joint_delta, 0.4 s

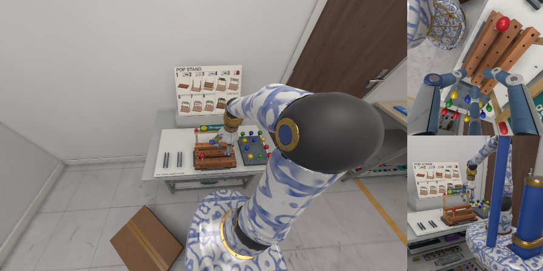R joints 18 4 19 126 1 50 1, 393 14 183, 1 3 -100, 100 0 1, 36, tips 0 -26 146, 22 13 146, -23 13 147. Torso joints 518. Base. Camera 17 146 738, 64 -4 -77, -7 -100 0

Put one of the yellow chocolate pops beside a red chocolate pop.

R586530423499485468346501t500499501i500500500m501500499 B500500500
